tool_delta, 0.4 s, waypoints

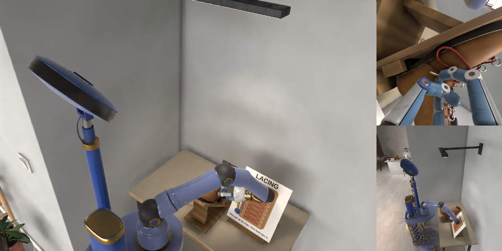R 190 1210 1115, -85 36 38, -29 -93 24, 13, tips 0 27 99, 8 3 133, -8 3 133. Base. Camera 2174, 1 57 82, 100 -2 0

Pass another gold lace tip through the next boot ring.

R500502494500500500487t500501501i498501500m506498496 B500500500
